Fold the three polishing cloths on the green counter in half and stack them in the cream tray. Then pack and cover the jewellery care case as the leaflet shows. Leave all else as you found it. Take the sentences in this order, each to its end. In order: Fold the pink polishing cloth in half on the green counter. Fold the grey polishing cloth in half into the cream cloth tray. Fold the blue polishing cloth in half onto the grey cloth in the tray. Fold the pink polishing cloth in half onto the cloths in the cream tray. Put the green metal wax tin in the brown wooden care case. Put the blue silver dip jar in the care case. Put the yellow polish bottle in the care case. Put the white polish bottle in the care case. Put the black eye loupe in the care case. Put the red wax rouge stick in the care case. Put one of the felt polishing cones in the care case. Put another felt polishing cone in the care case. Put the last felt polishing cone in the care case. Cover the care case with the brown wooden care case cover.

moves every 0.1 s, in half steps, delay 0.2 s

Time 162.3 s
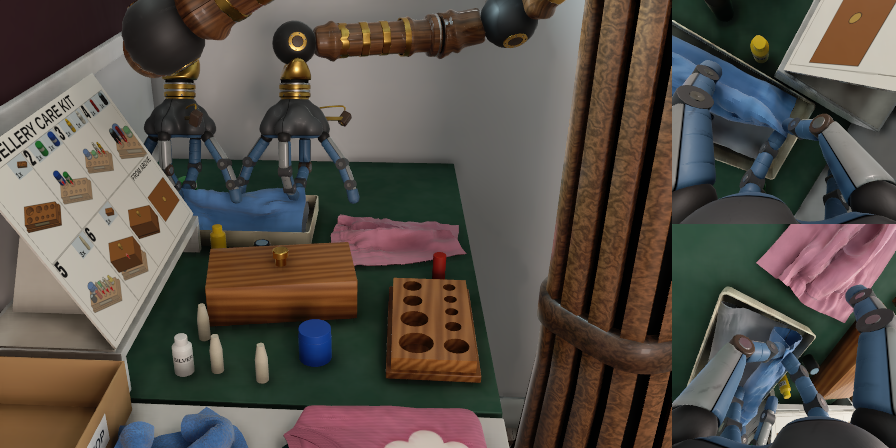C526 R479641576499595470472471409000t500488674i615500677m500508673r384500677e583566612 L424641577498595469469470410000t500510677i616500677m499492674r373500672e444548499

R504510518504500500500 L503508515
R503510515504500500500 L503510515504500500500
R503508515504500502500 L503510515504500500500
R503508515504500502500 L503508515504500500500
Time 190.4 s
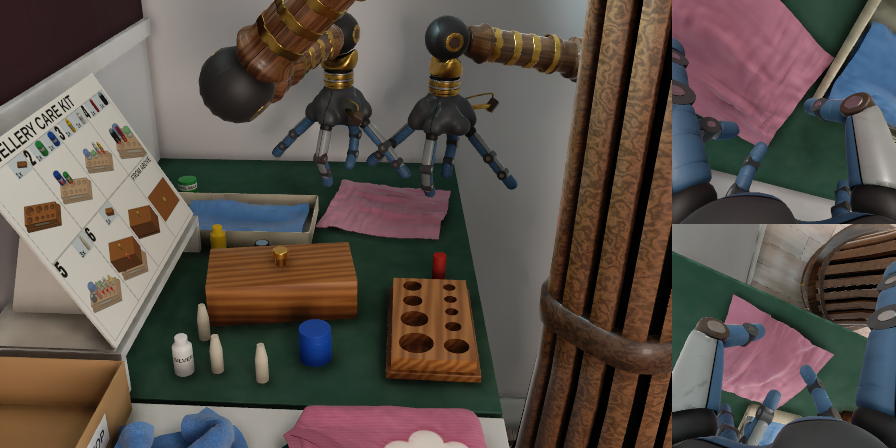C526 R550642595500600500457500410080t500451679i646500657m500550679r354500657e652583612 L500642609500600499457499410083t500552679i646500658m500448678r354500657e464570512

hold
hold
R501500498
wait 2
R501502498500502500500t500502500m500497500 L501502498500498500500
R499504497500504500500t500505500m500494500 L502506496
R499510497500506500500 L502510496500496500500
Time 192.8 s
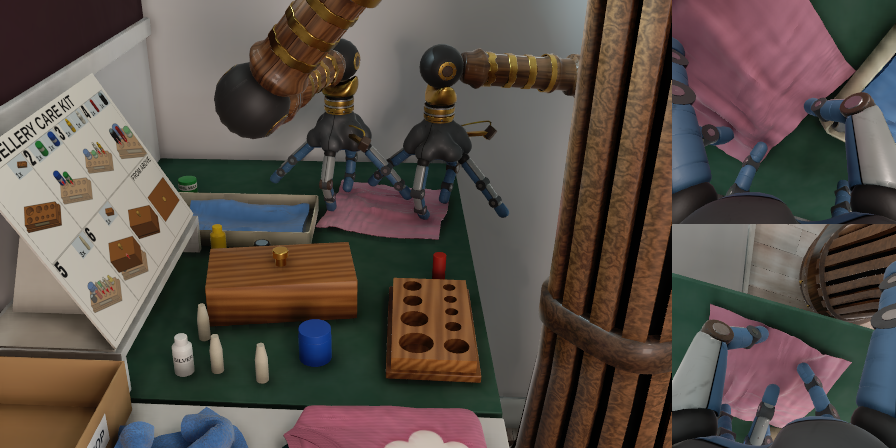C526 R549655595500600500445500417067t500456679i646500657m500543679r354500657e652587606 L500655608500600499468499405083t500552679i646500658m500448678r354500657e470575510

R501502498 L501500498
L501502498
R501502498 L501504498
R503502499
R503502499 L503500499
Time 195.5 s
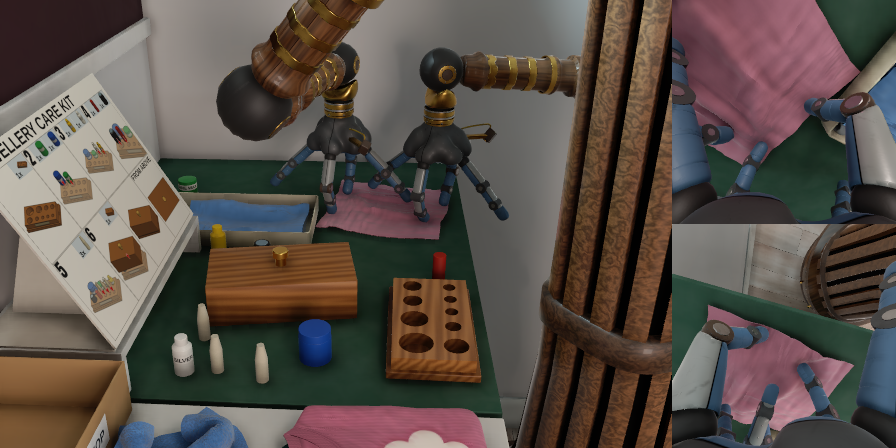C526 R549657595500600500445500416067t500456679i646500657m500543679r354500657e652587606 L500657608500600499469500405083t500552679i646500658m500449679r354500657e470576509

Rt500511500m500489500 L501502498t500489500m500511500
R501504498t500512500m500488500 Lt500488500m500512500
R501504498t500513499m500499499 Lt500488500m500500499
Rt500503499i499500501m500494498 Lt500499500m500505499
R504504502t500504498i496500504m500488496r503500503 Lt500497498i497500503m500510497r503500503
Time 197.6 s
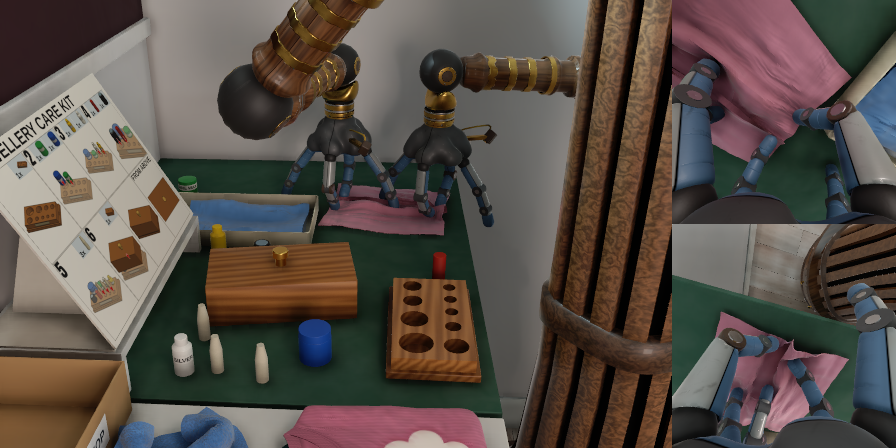C526 R549658595501600501445501417025t500476676i617500676m500521674r382500676e652587606 L500658608500600498469498405038t500530677i617500676m500472675r380500676e471576510

Rm500499500 Lm500501500
R500502496r501500500 Lt500497500r501500500
Rt500503500m500499500 Lm500501500
Rt500503499m500498500 Lm500501500r501500500
Lt500497499m500502500r502500501
Rt500503499
R500504496t500503499 Lt500496499
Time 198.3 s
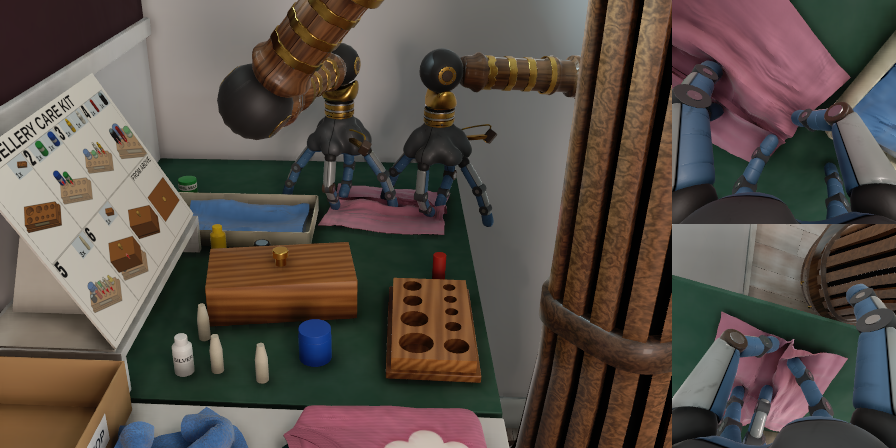C526 R549657595501600501445501417023t500477677i616500677m500520675r385500677e652587606 L500657608500600498469498405034t500528677i615500677m500474675r383500676e471576510

Rm500499499 Lr501500500
hold
Rm500499500 L501504498t500499500i502500500m500498501r499500499
Lt500500501i506500498m500497502r494500497
Lt500502501i509500496m500496502r490500495
Rm500499500 Li511500494m500496502r488500494
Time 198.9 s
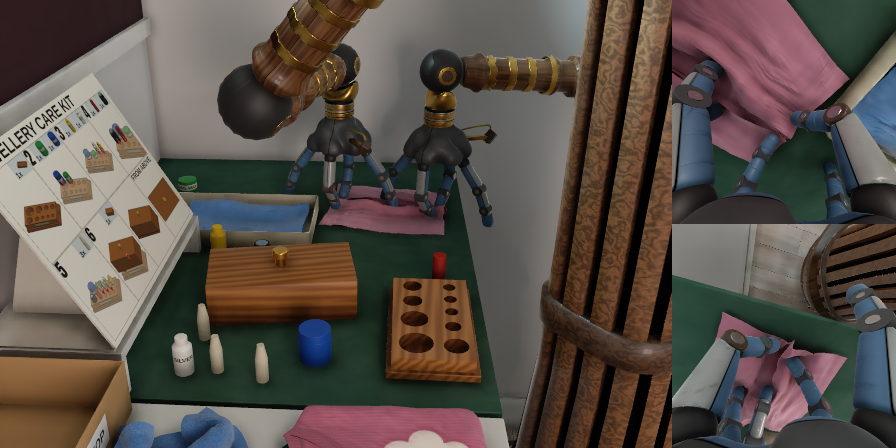C526 R549657595501600501445501417020t500478676i616500677m500518674r385500677e652587606 L500658608500600498469498405031t500526676i617500677m500475675r384500677e471576510

Rt500503500 L502504501t500502501i512500493m500496502r488500493
Lt500502502i511500493m500496502r490500494
Rt500503499 Lt500499501m500500501r492500495
Rt500503499m500498500 Lt500496499i498500501m500504499r501500501
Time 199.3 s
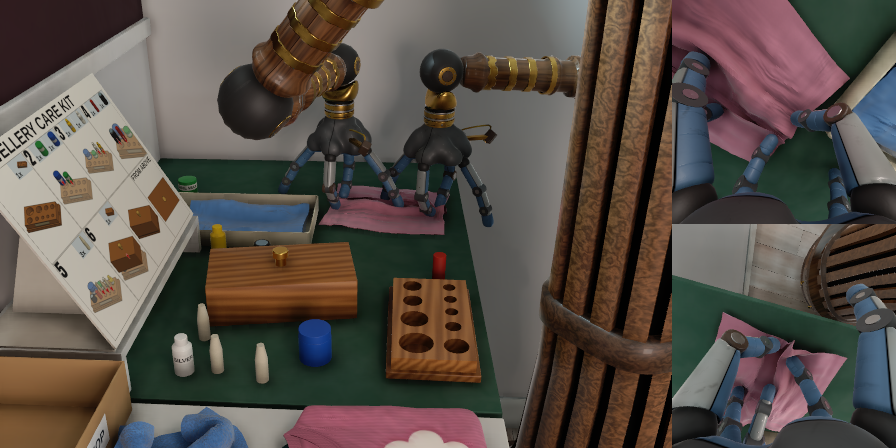C526 R549657595501600501445501417019t500479676i616500677m500518675r385500677e652587606 L500658608500600498469498405033t500527677i628500671m500474676r372500671e471576510

Li492500505m500505498r508500505
Rt500503499 L501504498t500495498m500505498r508500505
Li492500505r508500505
Rt500504499 L502502501i492500504r508500504
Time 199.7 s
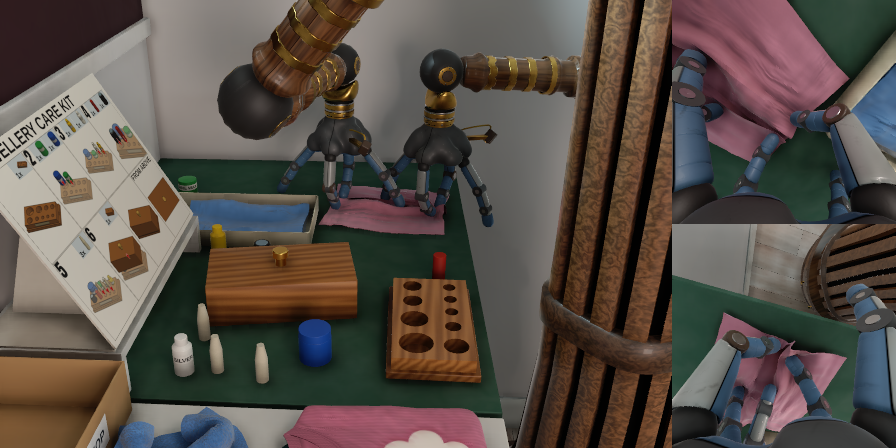C526 R549657595501600501445501417017t500480676i616500677m500516675r385500677e652587606 L500657608500600498469498405029t500526677i629500670m500477675r371500670e471576510

R500502496 L502502501i493500504
Rm500499499 Lt500498500i494500503m500501500r505500502
R499504497 L501504498i495500502m500501500r505500502
Li497500501
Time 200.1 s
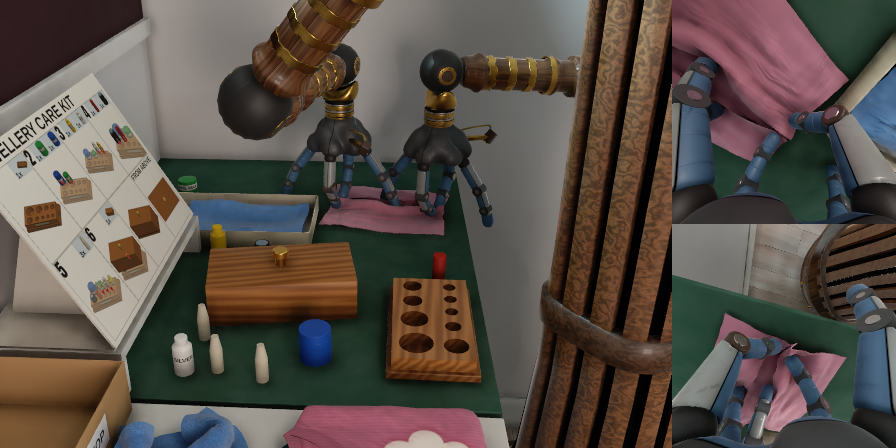C526 R549658595501600500445501417014t500482676i616500677m500516675r385500677e652587606 L500658608500600498469498405024t500523676i620500675m500479675r380500675e471576510

Rm500499500 L502504501t500498500i498500501m500502500
hold
hold
Rt500502500 Lt500497499m500502499
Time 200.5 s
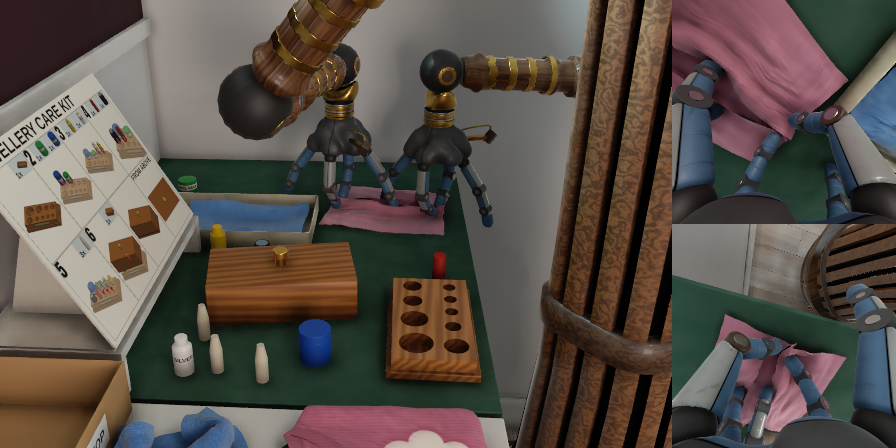C526 R549658595501600500445501417013t500482676i616500677m500515674r385500677e652587606 L500658608500600498469498405023t500522676i616500677m500479675r384500676e471576510

L502502501
hold
Rt500502499m500499500 Lm500501500
L501502498t500498500
hold
Lt500498500m500501500
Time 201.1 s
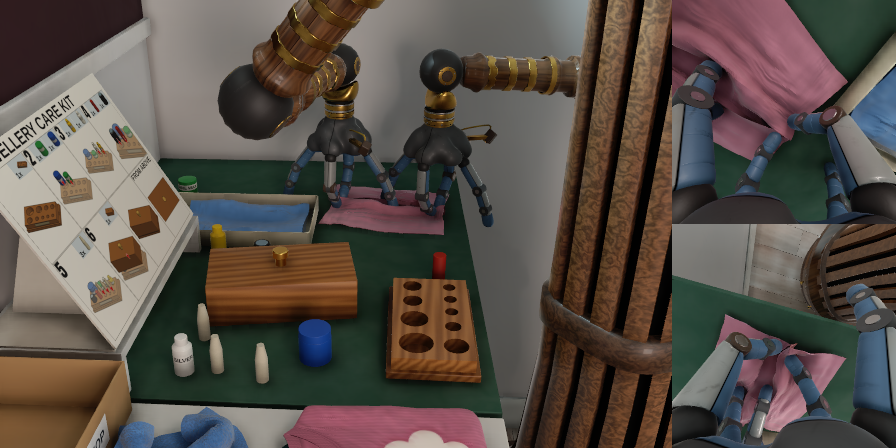C526 R549657595501600500445501417012t500483676i616500677m500515674r385500677e652587606 L500658608500600498469498405019t500520676i616500677m500481674r384500677e471576510

hold
Rt500506497i502500499m500493496r497500499 Lt500493497i503500498m500508496r498500499
Rt500512494m500485491 Lt500488493m500516491
Rt500512494i501500500r498500499 Lt500488493i501500499m500515491r499500500
Ri499500500m500490494r500501500 Lt500492496m500510494
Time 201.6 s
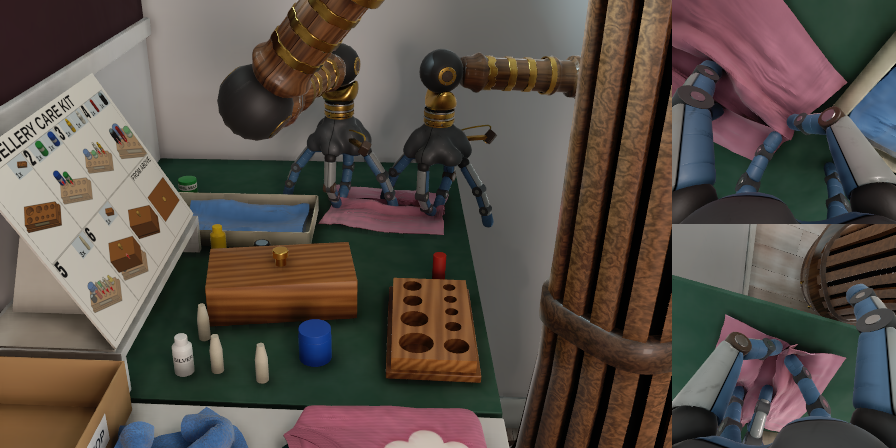C526 R549658595500600500445501417009t500484675i616500677m500513674r384500677e652587606 L500658608500600498469498405015t500518676i616500677m500483674r384500677e471576510

Ri498500501m500489494 Li498500501m500507496r501500501
Rt500508496r501500501 Lt500495498r502500501
Lt500494497m500509495
Rt500509495m500488493 Lt500492496m500510495
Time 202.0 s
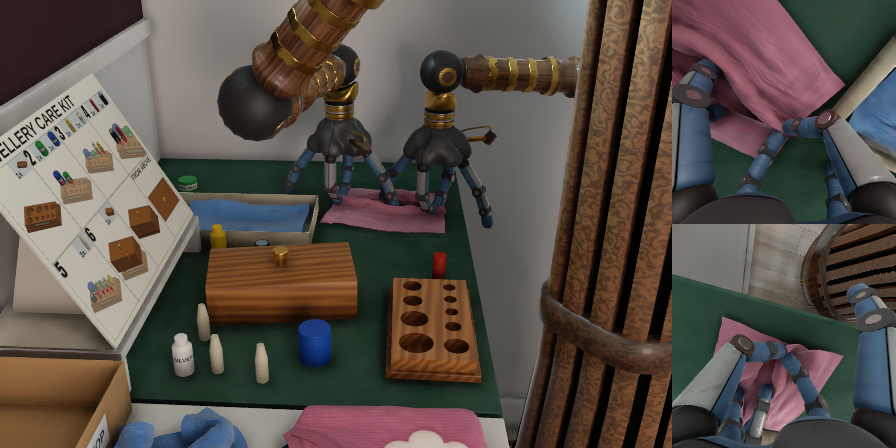C526 R549658595500600500445500417000t500489674i616500676m500509672r383500676e652587606 L500658608500600498468499405000t500511672i617500676m500491670r383500676e471576509

Lt500491496m500511495
hold
Rm500487492 Lt500490495m500512494
Rt500510495r501500500
Lt500490494m500513492
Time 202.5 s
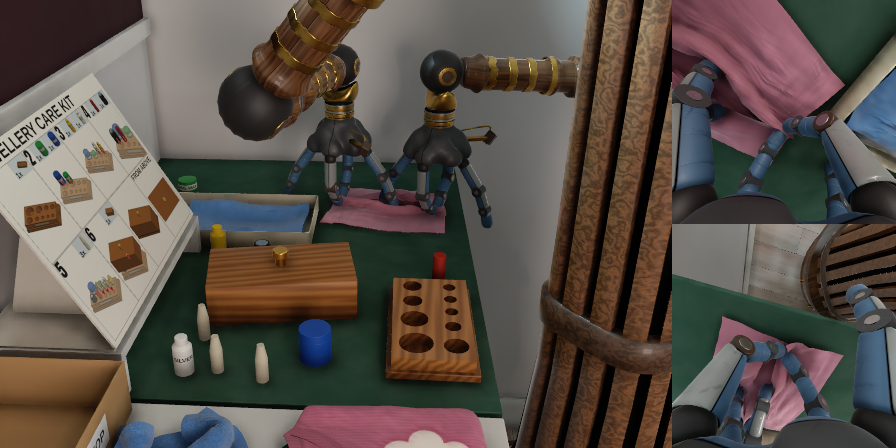C526 R548658595500600500445500417000t500489674i616500677m500508672r383500677e652587606 L500658608500600499469499405000t500511674i616500676m500491672r384500677e471576509

Rt500510494
Rm500486491 Lt500490494
Rt500510494
hold
R501500498
R501498498 L501498498
R501494498 L501492498
R503486499 L500488500502502501500
R503482499 L502482501
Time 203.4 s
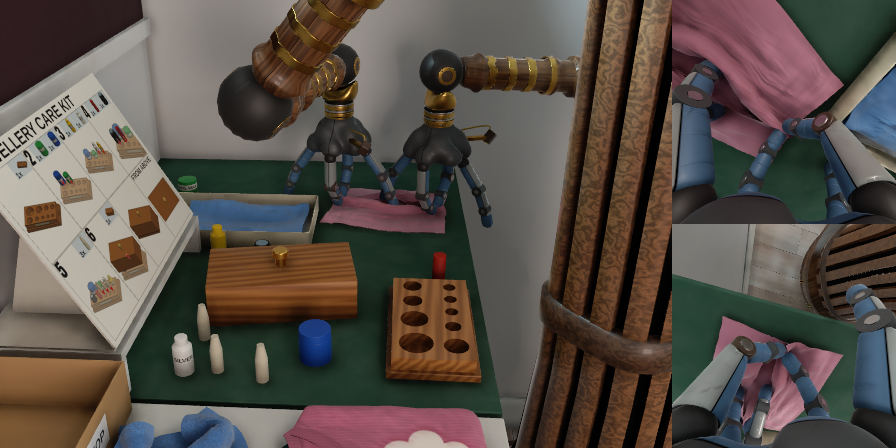C526 R549657595500600500445500417000t500490675i616500677m500509673r384500677e652587606 L500657608500600499469499405000t500510675i616500677m500491673r384500677e471576509

R501482498 L503480499t500490494
R501482498500498500500 L501482498500502500500
R501482498 L501482498
R501482498 L503480499m500514491
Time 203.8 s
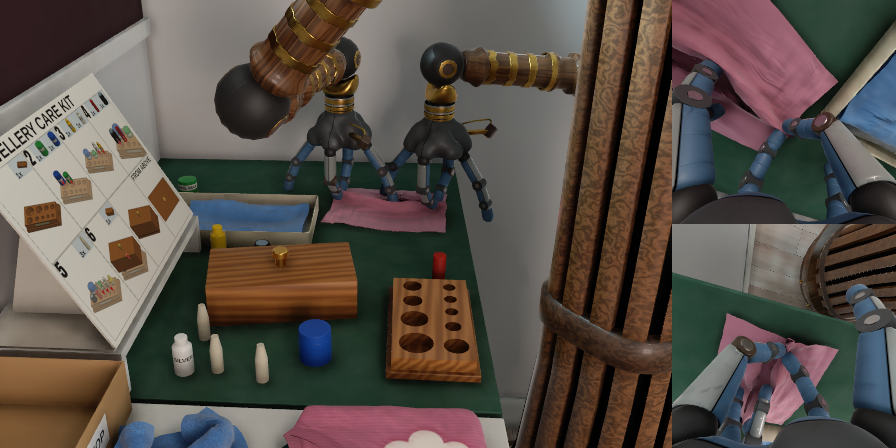C526 R549654595500600500445500417000t500490675i616500677m500509673r384500677e652587607 L500654608499600499468499405000t500510675i616500677m500491673r384500677e470576509

R502482496 L503482499
R503484499 L501486498
R503490499 L501490498500502500500
R501494498500498500500 L501492498
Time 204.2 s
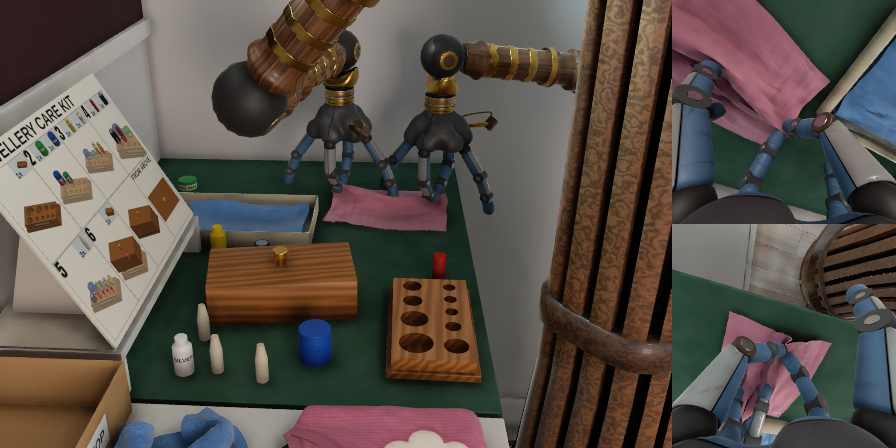C526 R549650595500600500446500416000t500490675i616500677m500509673r384500677e652586608 L500650608500600499467499406000t500510675i616500677m500491673r384500677e469575509

hold
hold
hold
R501494498 L501494498
R503488499 L501488498
